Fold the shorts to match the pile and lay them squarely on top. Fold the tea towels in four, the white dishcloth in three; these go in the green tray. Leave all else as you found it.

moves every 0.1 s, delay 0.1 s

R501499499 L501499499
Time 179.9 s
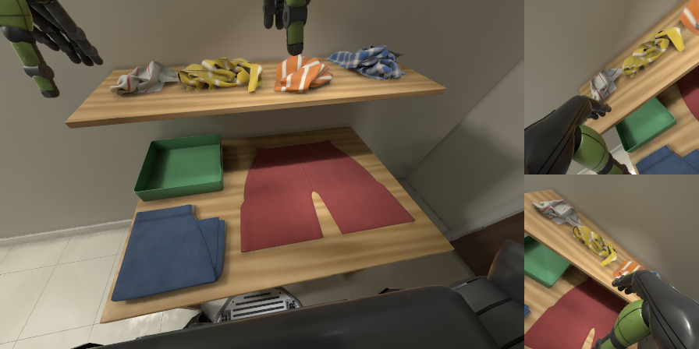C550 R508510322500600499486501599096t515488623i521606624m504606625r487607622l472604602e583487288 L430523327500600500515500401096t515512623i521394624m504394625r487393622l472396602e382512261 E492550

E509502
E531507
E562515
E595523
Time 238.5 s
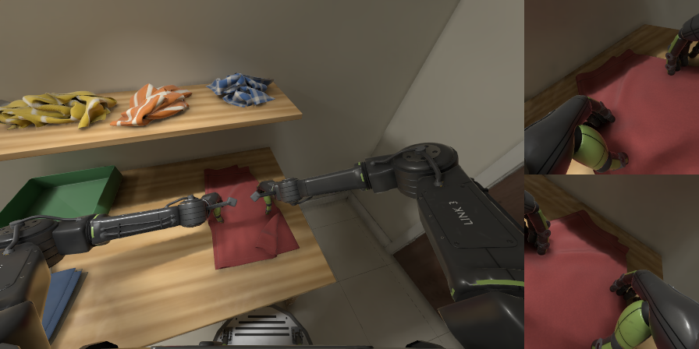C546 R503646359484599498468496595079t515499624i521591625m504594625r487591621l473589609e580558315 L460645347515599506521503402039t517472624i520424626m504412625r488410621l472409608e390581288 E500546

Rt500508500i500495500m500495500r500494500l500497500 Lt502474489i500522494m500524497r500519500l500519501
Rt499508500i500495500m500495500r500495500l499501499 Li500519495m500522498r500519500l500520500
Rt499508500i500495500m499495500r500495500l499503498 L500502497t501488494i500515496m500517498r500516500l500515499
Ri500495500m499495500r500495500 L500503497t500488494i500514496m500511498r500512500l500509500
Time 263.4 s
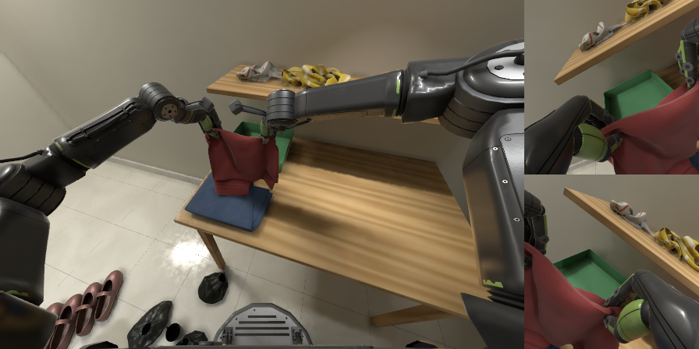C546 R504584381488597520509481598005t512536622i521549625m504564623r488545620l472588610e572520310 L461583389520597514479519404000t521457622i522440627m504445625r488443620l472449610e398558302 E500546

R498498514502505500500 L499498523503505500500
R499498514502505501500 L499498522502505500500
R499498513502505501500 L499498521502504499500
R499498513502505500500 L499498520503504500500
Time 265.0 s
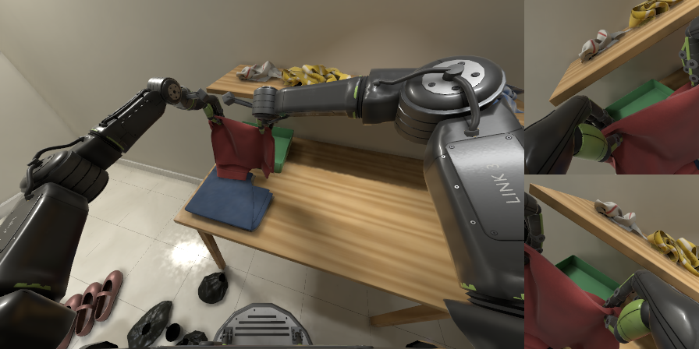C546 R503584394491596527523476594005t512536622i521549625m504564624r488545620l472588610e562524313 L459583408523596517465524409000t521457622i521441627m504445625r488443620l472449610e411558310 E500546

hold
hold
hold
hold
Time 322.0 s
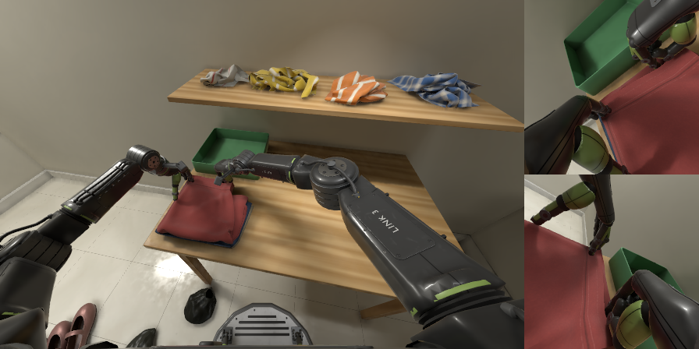C546 R462639380489599509425486565000t521544580i518542622m506544574r490540566l478539560e540567315 L422634368497598481482481404096t515512623i520397625m504394625r487393622l472396602e391586283 E500546

Lm500499500
R502502497 Li500495498
Li501495498
R502501497
R503491496e505498502 L501488499
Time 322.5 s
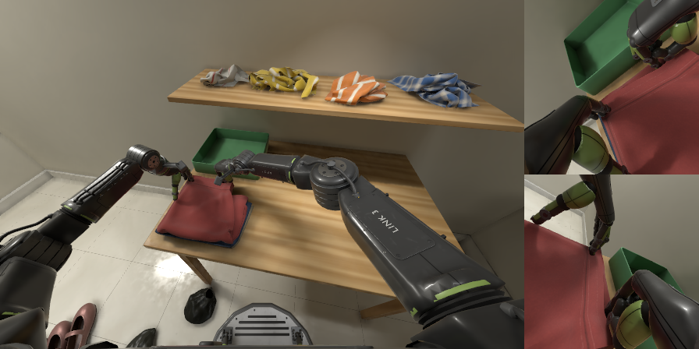C546 R462639380489599509425486565000t521544580i519540621m506544574r490540566l478539560e540567315 L422634368497598481482481404096t515512623i521394624m504394625r487393622l472396602e391586284 E500546

R505478495e514493504 L501475499
R507470495i500498499e518490505 L501469499501500500500i500498499
R508470494500502500500i499504502e518492504 L502470498i500499500
R511471492500505500500i499506503e520490504 L503472497502500500500i500499500
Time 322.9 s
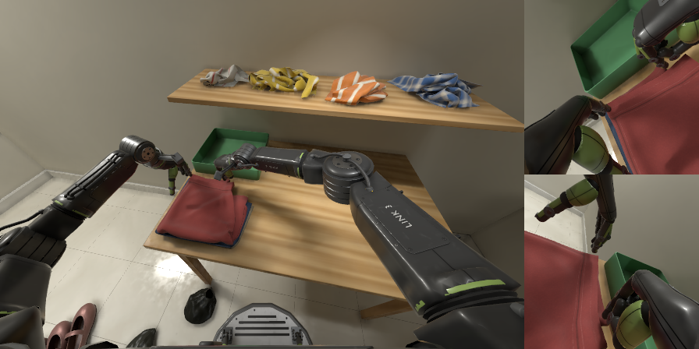C546 R464629378490599509426486566000t521544580i519539621m506544574r490540566l478539560e548563317 L422623368497598482482482403096t515512623i521395624m504393625r487393622l472396602e389582284 E500546

R515472491500507500500i499506503 L503474495504501499500i500499500
R521474489500508500500 L504475493504501499500
R526475486499509500500i499503501 L507476492504501499500
R531476485499510500500 L509477490505501499500
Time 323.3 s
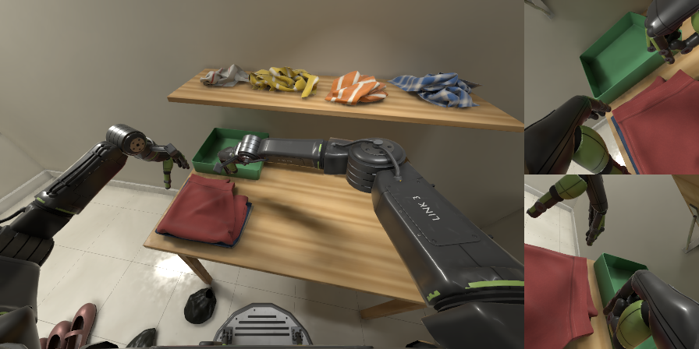C546 R473617374491599511435486574000t521544580i518546624m506544574r490540566l478539560e560555318 L424612366498599488481488403096t515512623i521394624m504393625r487393622l472396602e386579282 E500546

R534475484500510500500 L509477489505501499500
R537475483499511500500 L510478488505501499500
R538475483499511500500 L510477489505501499500
R538474484499511499500 L508476490505501499500
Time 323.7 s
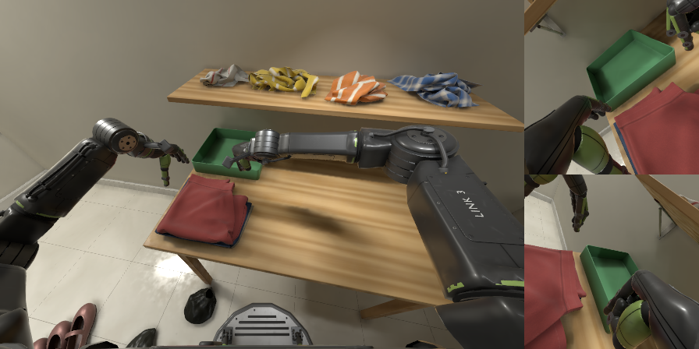C546 R488606367492599513448485584000t521544580i517547624m506544574r490540566l478539560e576548316 L428602362499600497479496402096t515512623i521394624m504393625r487393622l472396602e383577279 E500546

R537473485499510499500 L507476491
R536472485500509500500 L507476492502500500500
R535473486500509500500 L507476494501500500500
R535473486499509499500 L506476494
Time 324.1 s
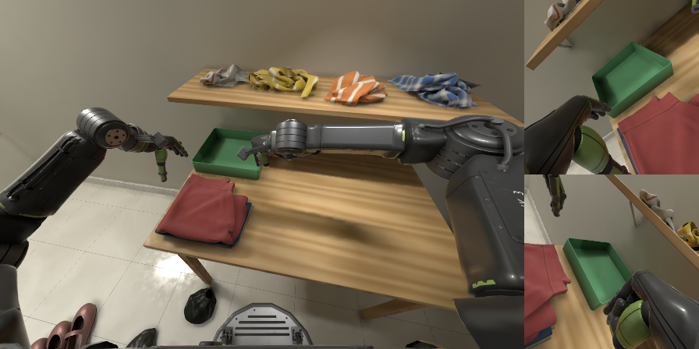C546 R504594361494599515462484591000t521544580i517547624m506544574r490540566l478539560e590541311 L430592359500600500479500402096t515512623i521394624m504393625r487393622l472396602e382574280 E500546

R535473487499509499500 L506477494
R534474487500508500500 L506478494
R533475487500508500500 L505479494
R532476488500508500500 L505480495
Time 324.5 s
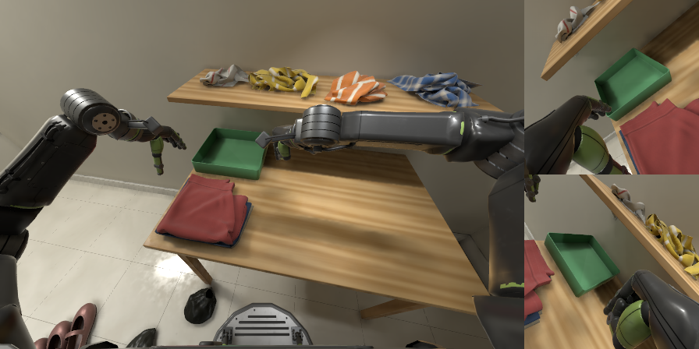C546 R518582356496599516474484595000t521544580i517547624m506544574r490540566l478539560e601535303 L432582357500600500479500402096t515512623i521394624m504393625r487393622l472396602e383571283 E500546

R531477489500507500500 L505481495
R530479489500507500500 L504482496
R528479489500507500500 L504483496
R527480490500507499500 L503485496
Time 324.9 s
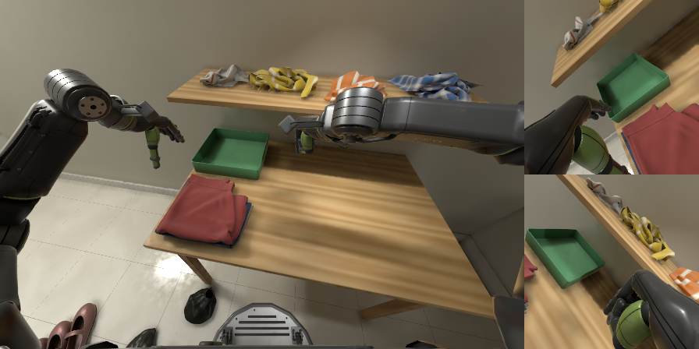C546 R531573352497599517485483597000t521544580i517547624m506544574r490540566l478539560e609531295 L434575355500600500479500402096t515512623i521394624m504393625r487393622l472396602e384568286 E500546

R526481491500506499500 L503485496
R525482492500506500500 L502486497
R524482492500506500500 L502486497
R516488494 L502491498
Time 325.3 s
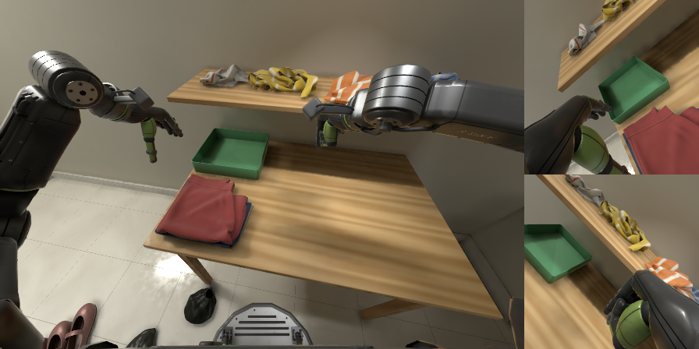C546 R542565348499598518494482598000t521544580i517547624m506544574r490540566l478539560e616530287 L435569354500600500479500402096t515512623i521394624m504393625r487393622l472396602e385566288 E500546

R506495497500501500500
hold
hold
hold
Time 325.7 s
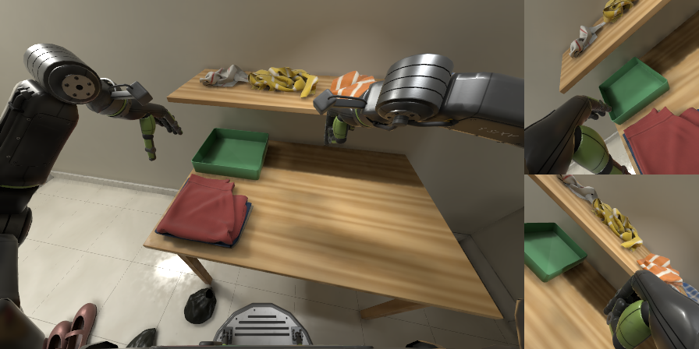C546 R544564348499598517495483598000t521544580i517547624m506544574r490540566l478539560e616530286 L435568354500600500479500402096t515512623i521394624m504393625r487393622l472396602e386565289 E500546

hold
hold
R500500499
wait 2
R500499499
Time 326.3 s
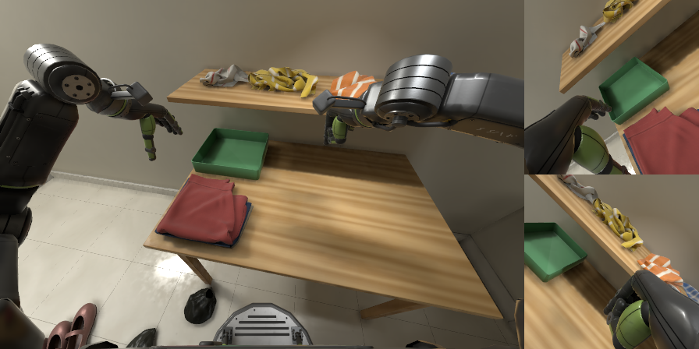C546 R544564348499598517495483598000t521544580i517547624m506544574r490540566l478539560e616530286 L435568354500600500479500402096t515512623i521394624m504393625r487393622l472396602e385565289 E500546

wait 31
Rt500500501i500502501
Rt500501509i499513503m500500506r500500502
Rt498488533i499532505m498508528r500497516l500497508
Rt495462543i501543502m498534546r498517544l500504532
Rt495445531i503539498m498558541r496549553l496532547
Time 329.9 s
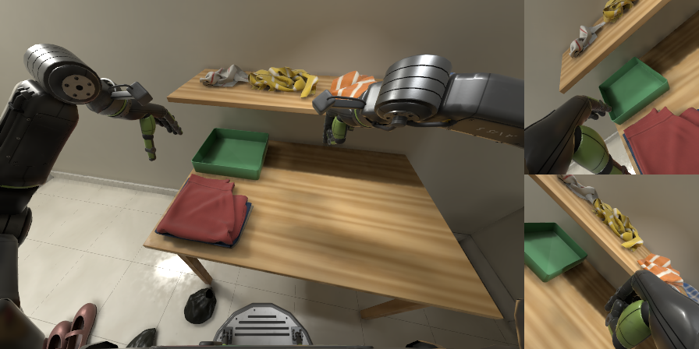C546 R544564348499598517495483598001t520541602i516569629m506546593r490537576l478537565e616530286 L435568354500600500479500402096t515512623i521394624m504393625r487393622l472396602e385565289 E500546

Ri505529495m499553522r497566536l496566532
Rr500546512l496557511
Rt500492498m500512500r501520499l496532496
Rr500509498l499509497
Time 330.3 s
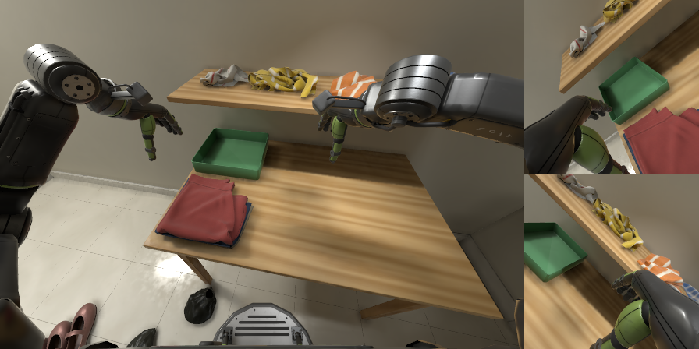C546 R544564348499598517495483598096t515490624i521604624m504603626r488599623l473597605e616530286 L435568354500600500479500402096t515512623i521394624m504393625r487393622l472396602e385565289 E500546

Rr500507499
L501497499
R504502496500499500500l500502499 L505489502501499500500
R508506493500498500500l499503499 L509479505502498500500
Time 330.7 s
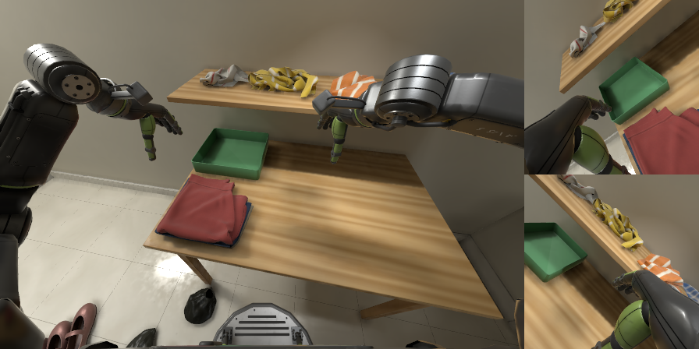C546 R544564348499598517495483598096t515488623i521605624m504606626r488607621l472602604e617530286 L435567355500600500479500402096t515512623i521394624m504393625r487393622l472396602e387565290 E500546

R512509490500497500500 L513471507503497500500
R513511489500497500500 L515467508504496500500
R514511489500497500500 L516465509505496500500e514476517
R514511489500496500500 L516464509505496499500e511470513
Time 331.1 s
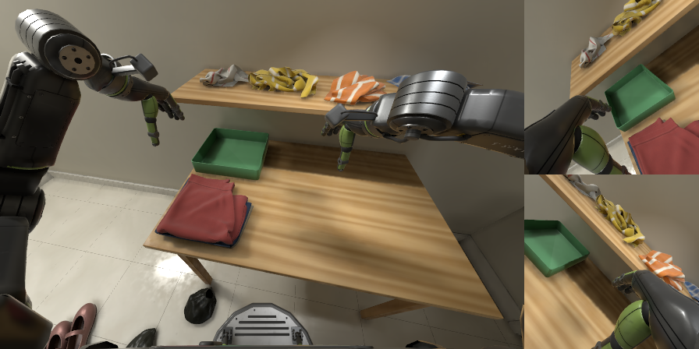C546 R549569344499598517491483598096t515488623i521605624m504606626r488607621l472603603e622535279 L441555358500600505484505401096t515512623i521394624m504393625r487393622l472396602e392557298 E500546

R513511488500496500500 L516464509505496499500e514473513
R512511489500497500500 L514467508504496500500e516477513
R511509490500497500500 L513470508504496500500e517478512
R509508492 L511474507503497499500e511477506
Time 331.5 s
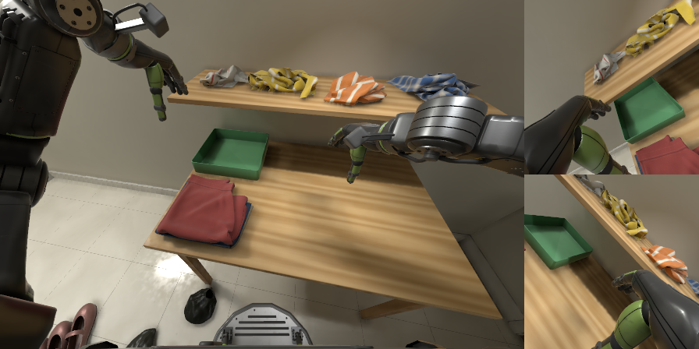C546 R554574339498598517485482597096t515488623i521605624m504606626r488607621l472603603e628540271 L448540363500599511490511401096t515512623i521394624m504393625r487393622l472396602e399546304 E500546

R505504494500499500500 L507483503e504483501
R502500497500499500500
L499500499501500500500
hold
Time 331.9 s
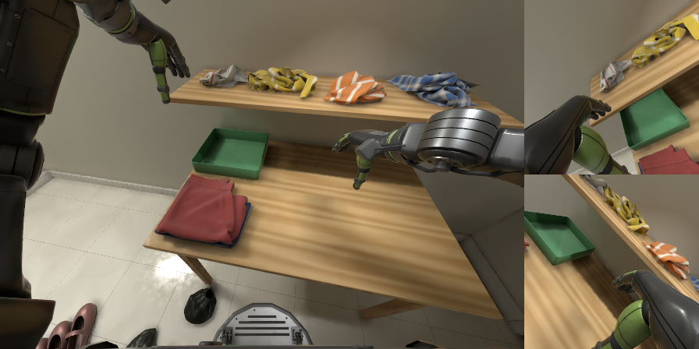C546 R557576338497598517483483597096t515488623i521605624m504606626r488607621l472603603e629541269 L450534365501599513492514401096t515512623i521394624m504393625r487393622l472396602e400541304 E500546

hold
R499499499
hold
B501495497
B504485491
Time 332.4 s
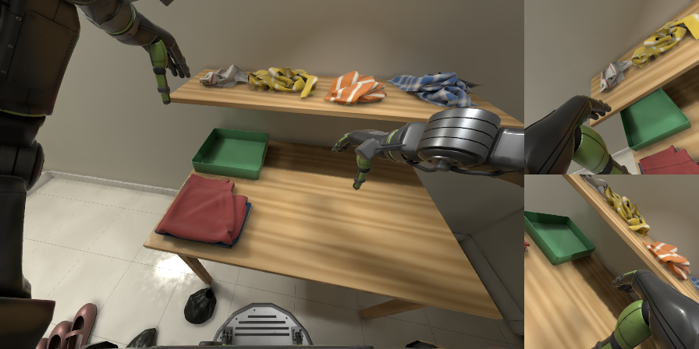C546 R556576338498598517483483597096t515488623i521605624m504606626r488607621l472603603e630541268 L450535365501599514492514401096t515512623i521394624m504393625r487393622l472396602e401541304 E500546

B507472483
B509460477
B510451472
B511448469
